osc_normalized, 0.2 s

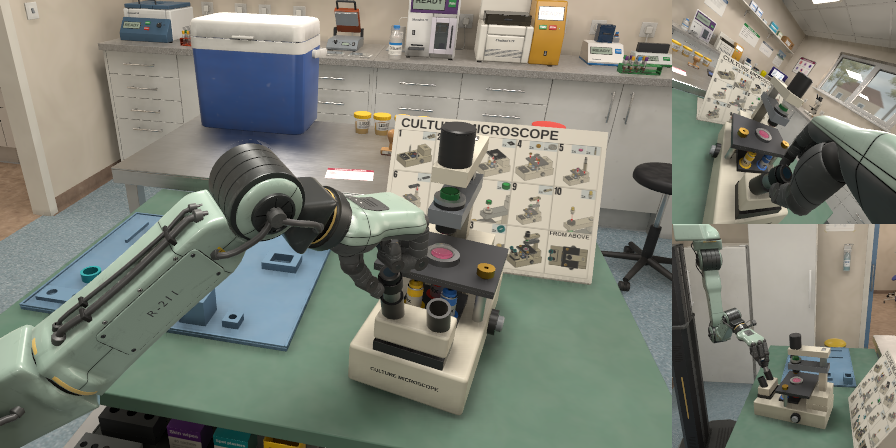R 339 -450 199, 24 -26 -94, 51 -79 35, 14, tips 20 34 148, 20 79 150, 8 54 76, -14 51 68. Camera -233 -367 561, 89 -2 -45, -1 -100 3

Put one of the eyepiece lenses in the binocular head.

[0.010, -0.008, -0.029, 0.000, 0.000, 0.000, 1.00, 0.007, 0.003, 0.002, 0.000, 0.000, 0.000, 0.000, 0.000, 0.000, 0.000, 0.000, 0.000]
